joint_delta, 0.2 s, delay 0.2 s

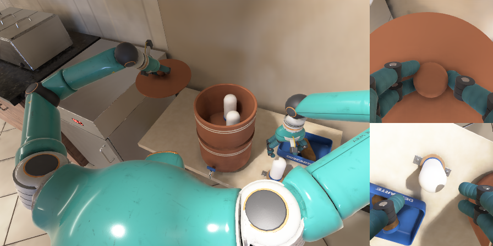R joints 107 81 -120 114 95 -54 -49, 400 -331 203, -1 -1 -100, -12 99 0, 62, tips 0 -40 145, 12 39 146, -12 39 147. L joints 84 61 -54 109 -122 78 -33, 591 157 411, 66 -11 -74, -17 -99 -1, 27, tips 0 23 145, 12 -21 145, -12 -21 146. Torso joints 473. Base. Camera -101 -178 932, 61 25 -75, 22 -96 -14

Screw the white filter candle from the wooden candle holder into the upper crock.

R486486495508480519471501t500500500i500500500m500500500 L500500501502502502501485t500470487i500526488m500522491 T501 B500500500
